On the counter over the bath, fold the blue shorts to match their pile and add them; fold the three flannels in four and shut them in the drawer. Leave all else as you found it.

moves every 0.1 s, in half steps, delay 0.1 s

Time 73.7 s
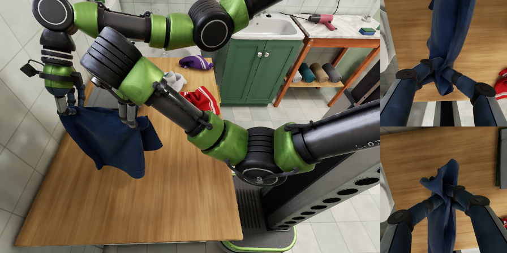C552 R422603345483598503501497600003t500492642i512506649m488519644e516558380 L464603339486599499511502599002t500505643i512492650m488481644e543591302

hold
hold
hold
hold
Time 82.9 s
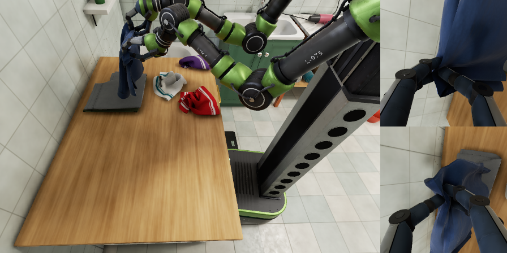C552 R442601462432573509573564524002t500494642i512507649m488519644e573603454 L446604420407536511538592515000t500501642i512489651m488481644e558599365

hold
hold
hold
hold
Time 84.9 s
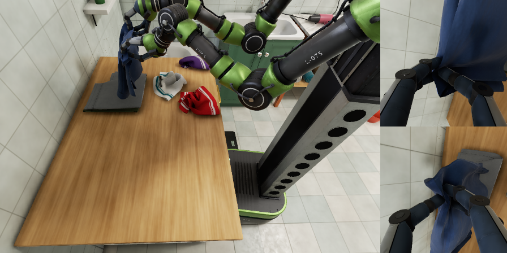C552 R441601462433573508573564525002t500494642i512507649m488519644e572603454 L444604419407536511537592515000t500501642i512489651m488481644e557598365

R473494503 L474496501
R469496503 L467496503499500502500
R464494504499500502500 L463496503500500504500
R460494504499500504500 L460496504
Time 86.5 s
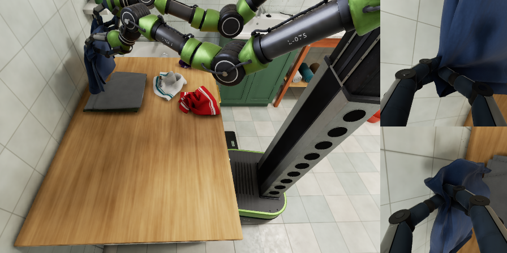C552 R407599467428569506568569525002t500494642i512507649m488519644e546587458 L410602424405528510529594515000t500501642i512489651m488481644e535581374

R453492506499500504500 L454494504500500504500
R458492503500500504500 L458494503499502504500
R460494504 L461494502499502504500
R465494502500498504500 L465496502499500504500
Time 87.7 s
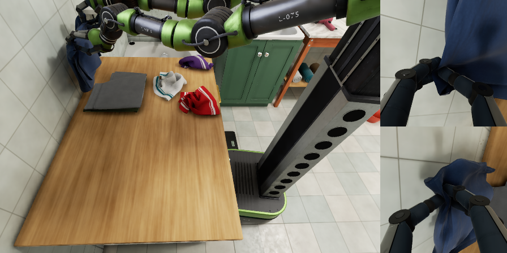C552 R390598469425566505565572525002t500494642i512507649m488519644e530571460 L393601426403524511525596514000t500500642i512489651m488481644e521562378

hold
hold
hold
R508492497
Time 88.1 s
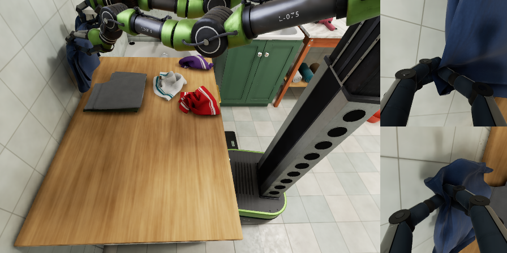C552 R390598469425566505565572525002t500494642i512507649m488519644e530571460 L393601426403524511525596514000t500500642i512489651m488481644e520562378

R510490497 L506496496
hold
hold
L506496496
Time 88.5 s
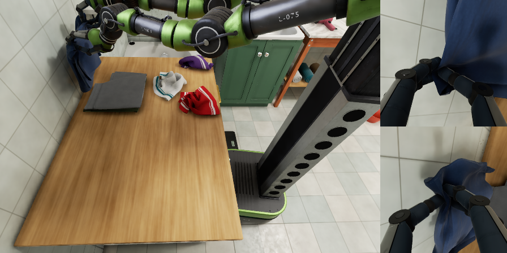C552 R391598469425566505565572525002t500494642i512507649m488519644e531571460 L394601426403524511525596514000t500500642i512489651m488481644e521562378

hold
hold
hold
R506498496 L506502496
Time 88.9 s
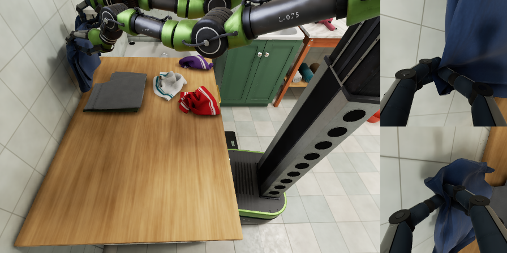C552 R391598469425566505565572525002t500494642i512507649m488519644e531572460 L394601426403524511525596514000t500500642i512489651m488481644e521562378

R506512496e496512500 L506514496e495508502
R506530496e496530500 L506532496e495526502
R507546498e496546500 L505546498e495540502
R505548498e496548500 L503550497e495544502
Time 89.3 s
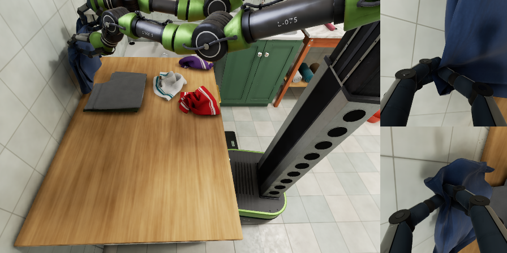C552 R391601469425566505565572525002t500494642i512507649m488519644e531574460 L394605426404524511525596514000t500500642i512489651m488481644e521565378

R505542498e496544500 L503542497e495540502
R505524498e496528500 L505526498e495524502
hold
hold
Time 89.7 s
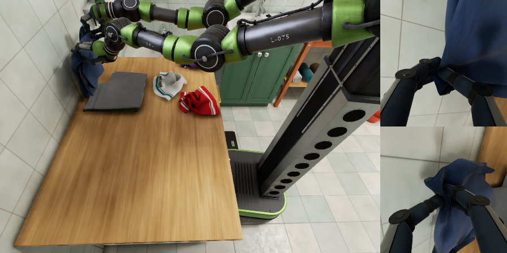C552 R390609469425566505565572525002t500494642i512507649m488519644e531582460 L394612426403524511525596514000t500500642i512489651m488481644e521573378

L506498496
hold
hold
R505496498
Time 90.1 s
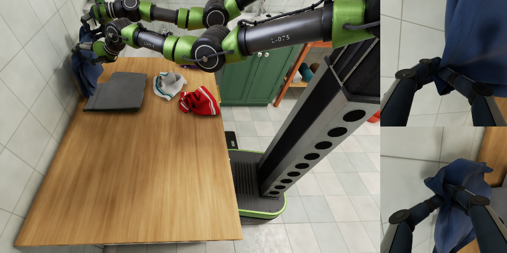C552 R391609469425566505565572525002t500494642i512507649m488519644e531583460 L394613426403524511525596514000t500500642i512489651m488481644e521573378

hold
hold
hold
hold
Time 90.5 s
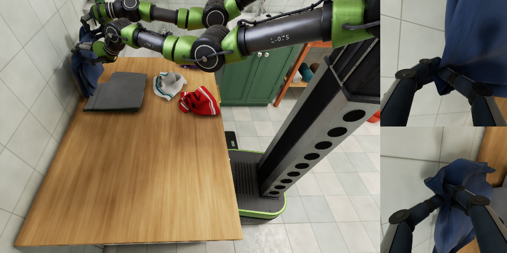C552 R390609469425566505565572525002t500494642i512507649m488519644e531583460 L394613426403524511525596514000t500500642i512489651m488481644e521573378

hold
hold
hold
hold
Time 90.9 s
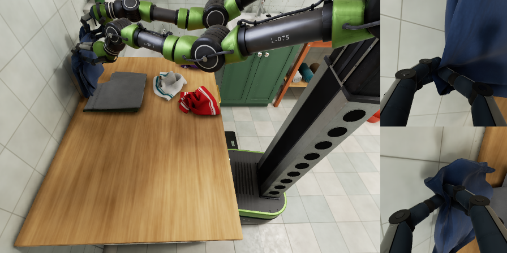C552 R391609469425566505565572525002t500494642i512507649m488519644e531583460 L394613426403524511525596514000t500500642i512489651m488481644e521573378

hold
hold
hold
hold
hold
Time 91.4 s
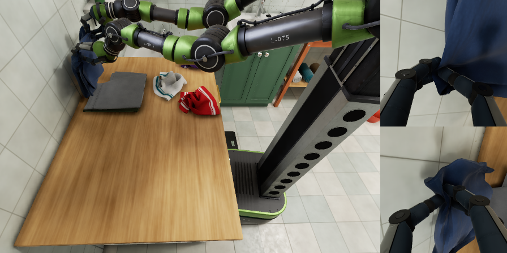C552 R391609469425566505565572525002t500494642i512507649m488519644e531583460 L394613426403524511525596514000t500500642i512489651m488481644e521573378

hold
hold
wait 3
R507500498 L506502496499500502500
R510508497 L508508497
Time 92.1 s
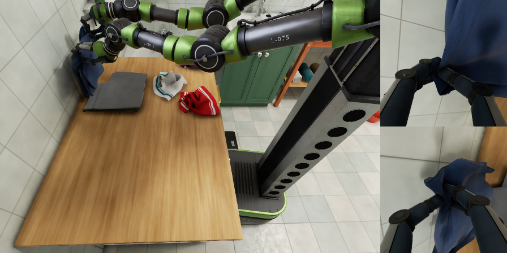C552 R391609469425566505565572525002t500494642i512507649m488519644e531583460 L394613426403524511525596514000t500500641i512489651m488481644e521573378

R511518498 L510518495
R513526499 L512524496
R514532497 L512532496
R516534497 L512536496
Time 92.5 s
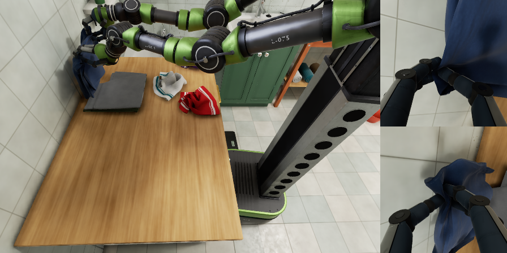C552 R391612469425566505565572525002t500494642i512507649m488519644e531583460 L394616426403523511525596514000t500500641i512489651m488481644e521574378

R516534497 L514540497
R516536497 L514538497
R515534499 L514536497
R515530499 L514532497
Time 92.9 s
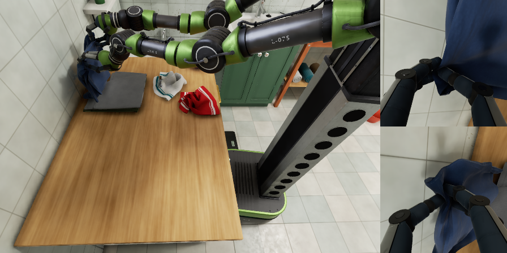C552 R393619469425566505565572525002t500494642i512507649m488519644e532585460 L396623426403523511525596514000t500500641i512489651m488481644e521574379

R513524499 L512526496
R511518498 L510520495
R510508497
Rm500496499 L508502495
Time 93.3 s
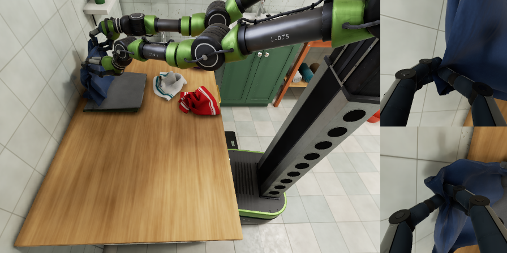C552 R394624469425566505565572525002t500494642i512506649m488519644e533585460 L397628426403523511524596514000t500500641i512489651m488481644e520572379

hold
hold
hold
hold
